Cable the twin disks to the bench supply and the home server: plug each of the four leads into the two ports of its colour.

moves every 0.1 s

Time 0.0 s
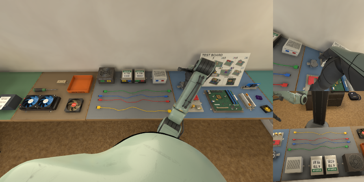C554 R587648379500600500540500592115t519487648i527625649m505626650r484626645e541646295 E523554

hold
Rm500498500
Ri497500500m500477498r500488501
Ri495500500m501448482r500451492
Ri493500499m502437455r502431465
Rm502456451r503443438
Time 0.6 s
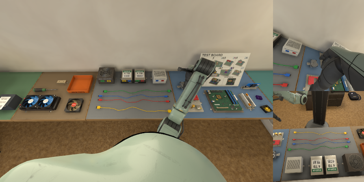C554 R587648379500600500540500592091t519487648i522623649m506571628r483574634e541646295 E523554

Rm502482466r504475447
Rm501496487r501495472
Rm500498492
Ri500501500m500500494
R501502494t500503501i500497500m500500496
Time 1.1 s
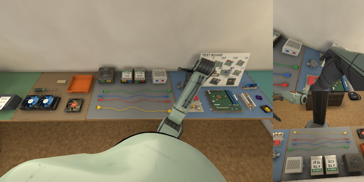C554 R587648379500600500540500592080t520487647i520621650m508552591r487548580e541646295 E523554

R501504484500500499500t500507501i500493500
R502508471500499498500t500510501i500491500
R504512458499499497500t500510500i500491500
R505515449499499496500t500510500i500490500
R505518444499499495500t500510500i500490498
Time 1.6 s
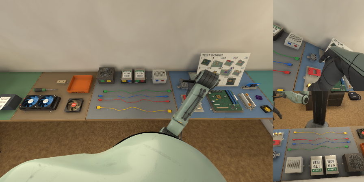C554 R589653361505600500539498592060t520501649i520607650m508553590r487548580e537654283 E523554

R505519442498499495500t500510500i500490492
R505519441498499495500t500510495i501490487
R506520441498498495500t500511488i502491484
R506520441498498495500t501510484i502491489
R506518445498499495500t502507486i502491495
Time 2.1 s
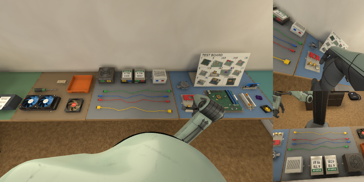C554 R592664328515599499536496593033t521519637i522589632m508553590r487548580e526665260 E523554

R505516451498499495500t501507491i500497498
R503513462i500497499
R502509473499500498500t500503499
R502505485
Rt501502500
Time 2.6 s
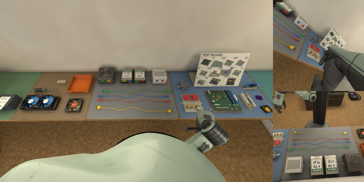C554 R593670310521598498535495594023t522526629i523583630m508553590r487548580e516668249 E523554

Rt501501499
R500500500499500500500t501505499i501495499m500500498r500500498
Rt500502500i500499500m500499500r500500499
Rt500502500i500498500m500499500 B502500504
Ri500502501m500500501r500500501 B508500515
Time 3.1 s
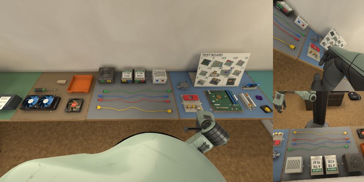C554 R593670309521598497535495594018t523529628i523581630m508552589r487548579e516667250 E523554

B516500530
R500501503 B523501543
R500501504 B527501551
B528501553
B527501552
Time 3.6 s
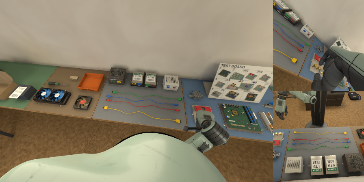C554 R593670309521598497535496594018t523530628i523582631m508552590r487548580e516667249 E523554

B523501546
B518501534
B511500520
hold
R500499497
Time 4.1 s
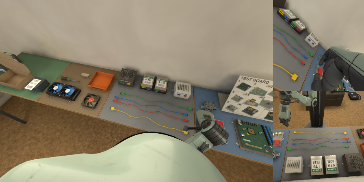C554 R593670309521598496535496594018t523530628i523582631m508552590r487548580e516667249 E523554

hold
hold
hold
hold
hold
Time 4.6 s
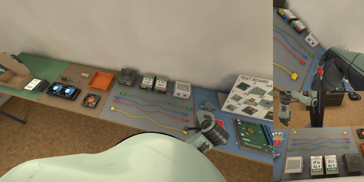C554 R593670309521598497535496594018t523530628i523582631m508552590r487548580e516667249 E523554

hold
R500501500
R500506500e500506500
R500514500e500514500
R500521500e499520500
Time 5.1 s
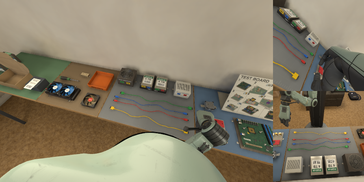C554 R593670309521598497535496594018t523530628i523582631m508552590r487548580e516667249 E523554

R500525500e497521499
R500524500e497521499
R500521500e499520500
R500520500e500520500
R500520500e500520500
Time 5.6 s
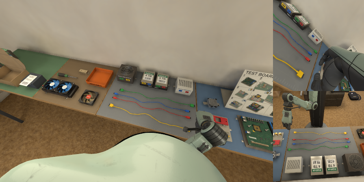C554 R593672309521598497535496594018t523530628i523582631m508552590r487548580e515668249 E523554

R500518500e501520500
R500518500e501520500
R500516500e502520501
R500511500e504516502
hold
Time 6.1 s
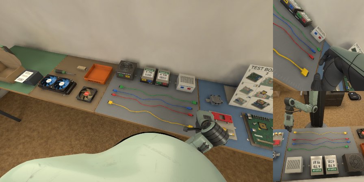C554 R593670309521598497535496594018t523530628i523582631m508552590r487548580e516667249 E523554

hold
hold
hold
hold
R499508501
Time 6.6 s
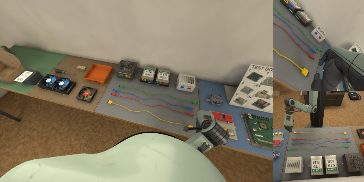C554 R593670309521598497535495594018t523530628i523582631m508552590r487548580e516667249 E523554

R498516501
R497522501500499500500
R497524501
R498521501
R499515500
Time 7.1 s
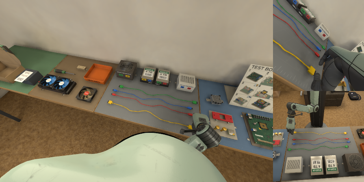C554 R592681310521598497534496594018t523530628i523582631m508552590r487548580e510668246 E523554

R499508500
hold
R500500500
hold
R499501500
R494504502
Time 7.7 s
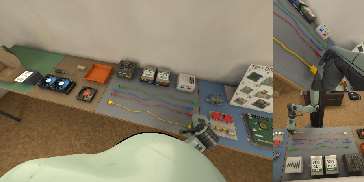C554 R592683310521598497534496594018t523530628i523582631m508552590r487548580e508668245 E523554

R490507504
R491510503
R495512502
R498510501
R500507500
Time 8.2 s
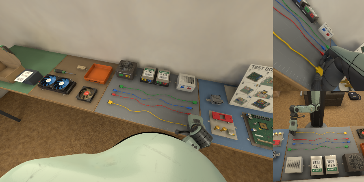C554 R588688311521598497534496594018t523530628i523582630m508552590r487548580e504668243 E523554

R500504500
hold
Ri499501500
Rt499499501
Rt500501501i500499501
Rt500504501i500496501
hold
Rt500504500i501495500
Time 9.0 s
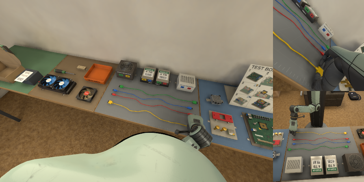C554 R589688312521598497534495594015t522532629i523581630m508552590r487548580e504668243 E523554

R500504499i500495500
Rt500502500i500495500
Rt500502500i500495500
Rt500503500
Rt500501500i500498500
Rt501504498i501495498m500500499r500500498
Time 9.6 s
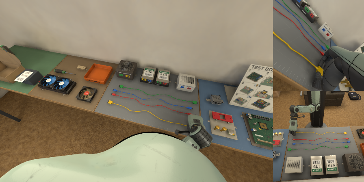C554 R589688312521598497534495594010t522535628i524576630m508552590r487548580e504668243 E523554

Rt502509496i502490495m500500496r500500496
Rt502514494i503486493
R500501499i502486494m500500496r500500496
R499495500t501514495i502485494m500500496r500500497
R499487501m500500496r500500497
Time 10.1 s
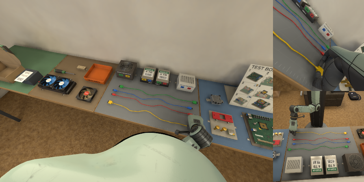C554 R588688311521598497534496594008t522536628i524575630m508552584r487548574e504668243 E523554

R496477504500496500500t501511496i502489495m500500496r500501497
R491469509500491500500t501506498i501493497m500500496r500501497
R483462518500484500500m500500496r500501497
R475460526500478500500t501508497i502491496m500500497r500501497
R466470534500475500500t501510496i502490495m500501498
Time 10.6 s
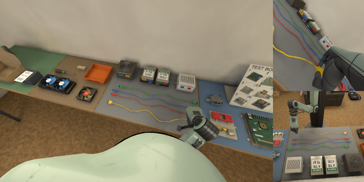C554 R581670319522598502512495599008t522536628i524574630m508552577r487550569e514668250 E523554

R459483541500475501500t501512495i502488494m500501498r500501498
R455493544500475501500t501513494i502487493m500501499r499502499
R454499545500476501500t502515493i503486492
R454501545500476501500
R454501545501476501500
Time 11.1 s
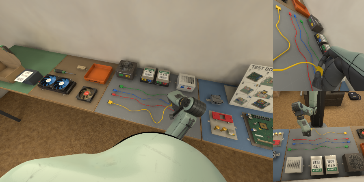C554 R558666343519598510467497594008t523537628i524574630m508554576r486552568e519666261 E523554

R454501545501476501500
R453501545501476501500
R454501545501476502500
R454501545501476502500
R455503545501476501500
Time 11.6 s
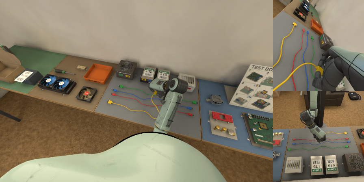C554 R533667368512598517429496570008t523537628i525574630m508554576r486552568e521661278 E523554

R456507544501476501500
R462516541501477501500
R470524538501478501500
R480524535501482501500
R489519532501487501500
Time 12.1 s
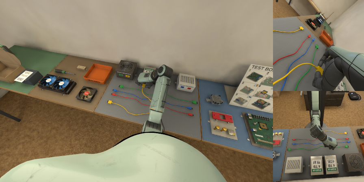C554 R515676390503598520407496536008t523537628i525574630m508554576r486552568e520652296 E523554

R497512527501493500500
R502505521
R503500512
hold
R500500501t501512495i502488494
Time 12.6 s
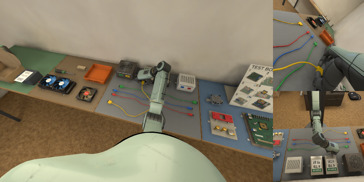C554 R514679400502598521405496530008t523537628i525574630m508554576r486552568e521646304 E523554

Rt501507497i501492496m500501499r500500499
Rt500505498i500494497
R501500502
R503499505
R503498506
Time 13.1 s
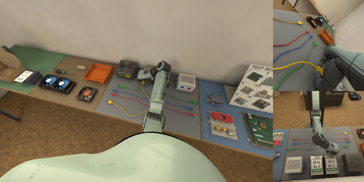C554 R515679401502598521405496530009t522536628i524575630m508555575r486552567e522646305 E523554

R502499505
R501500504
hold
R500500502
hold
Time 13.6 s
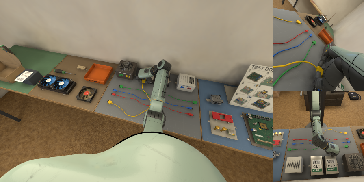C554 R516679403502598521405496530009t522536628i524575630m508555575r486552567e522644306 E523554

R501500503500499500500
R501500504t500507498i501492497m500499501r500500501
R501500503500499499500t501508497i502491496
R501500502t500510496i502489495
Rt500512495i502488494
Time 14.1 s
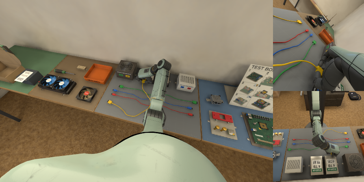C554 R516678404503598521404496528009t523536628i524574630m508554576r486552568e522643308 E523554

Rt500514494i502487493
Rt501515494i503486493
hold
hold
R501500502499499500500t501522489i503479488
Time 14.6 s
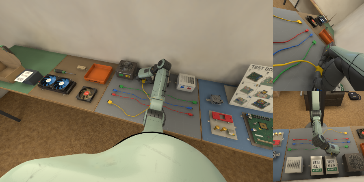C554 R516678404503598521404496528008t524537628i525574630m508554576r486552568e522643308 E523554

R501500502499498499500t502525486i504476485
Rt502527485i504474484
R500501502500499499500
R501500503500498499500
R501500503500498499500
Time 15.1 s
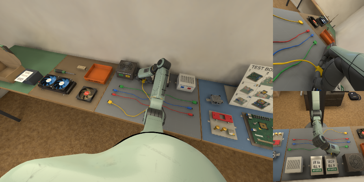C554 R516678404503598521403498525008t524536629i524574630m508554576r486552568e523642309 E523554

R501501504499498498500
hold
R502500504500498499500
R502500505500498499500
hold
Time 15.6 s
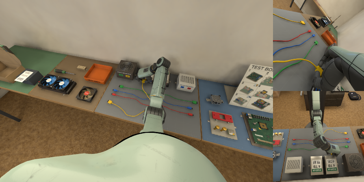C554 R516678404505598520402500521008t525536629i524574630m508554576r486552568e522641311 E523554

hold
R502501505500496499500
R503501505500492498500
hold
R502500504500498499500
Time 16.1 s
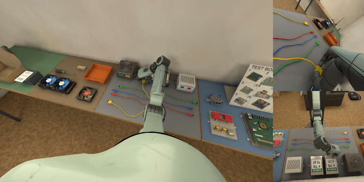C554 R516678405505598520401502514008t526536629i524574630m508554576r486552568e523639313 E523554

R501500504t498528484
hold
hold
hold
R501501505500506502500
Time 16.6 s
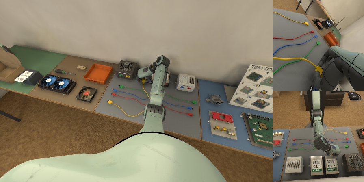C554 R516678405506598520401503514008t526536629i524574630m508554576r486552568e522639313 E523554

R500501505500510504500
R501500505501507503500
hold
hold
hold
hold
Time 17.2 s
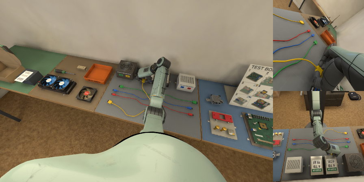C554 R516678405504598521403499523008t525536629i524574630m508554576r486552568e523641311 E523554

R502502505501496498500
R502502505503492495500
R501502505502494496500
hold
R501501505500499500500
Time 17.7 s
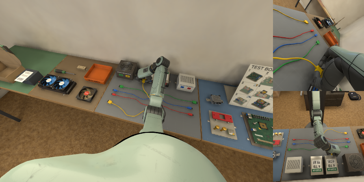C554 R516678405507597524401503515008t525536629i524574630m508554576r486552568e522640312 E523554

hold
hold
R501500506497505503500
R500500506494509505500t498528484
R501500506496506504500
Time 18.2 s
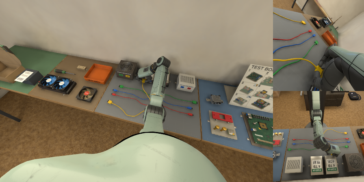C554 R516678405504598519402500521008t525536629i524574630m508554576r486552568e523640312 E523554

R501500506
hold
hold
R501501506501496497500
R502501506502492495500
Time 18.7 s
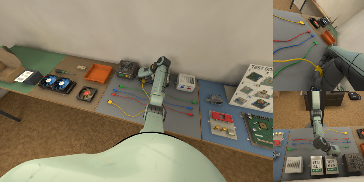C554 R516678405504598519402500520008t525536629i524574630m508554576r486552568e523639313 E523554

R502501506502494497500t501528484
hold
hold
hold
hold
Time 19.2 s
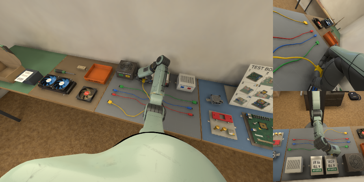C554 R516678406506598521401503515008t526537629i524574630m508554576r486552568e523639313 E523554

R501502505500504502500
R501502506500507504500
R501501506500505503500
R501501505
hold
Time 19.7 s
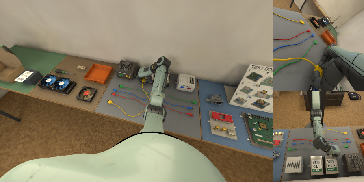C554 R516678406504598521402499521008t526537629i524574630m508554576r486552568e523640312 E523554

hold
R502501506500497498500
R502501506500493496500
hold
R502501506500498499500
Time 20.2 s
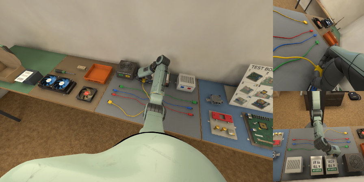C554 R516678406506598521401503515008t527537629i524574630m508554576r486552568e523638314 E523554

hold
R501501505
R501501505499501501500t498526485i505476485
R501501504500504503500t498523487i505478487
R501502502501508504500t497521489i504480489
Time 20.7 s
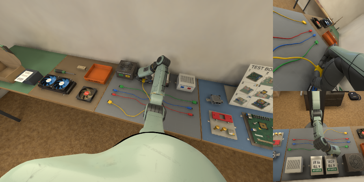C554 R516678406505598521402501518008t526537629i524574630m508554576r486552568e523638313 E523554

R501502501501507504500t498520490i504481490
R501502500500505503500t498519490i504482490
R500502500t498518491
R500502500500502501500i501483490
R499501500t499517492i498484491
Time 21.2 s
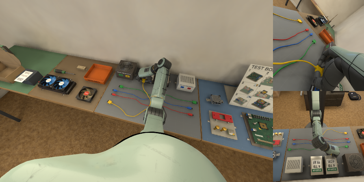C554 R516679405502598522404496526008t523537629i526574631m508554576r486552568e523642310 E523554

hold
hold
Rt501517492
hold
R500500500
R499500498
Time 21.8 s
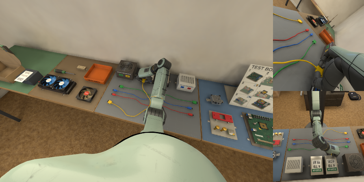C554 R516679405502598522403497526008t523536629i524574631m508554576r486552568e523642309 E523554

R499500497t502515493i503486492
Rt501512495i502488494m500501499r500500499
Rt502514494i503486493
Rt502516493i503485492
R499500499t503519491i504482489m500500501
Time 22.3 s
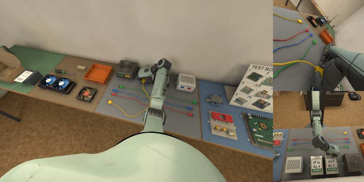C554 R516679405502598522403497526009t523536629i525574631m508555575r486552567e523642309 E523554

R499500501499499500500t504524488i504478486r500500501
R500500503499497499500t503524487i502478485
R500500505500496498500t503525487i501477485
R501500506500496498500i504477486
R501501506
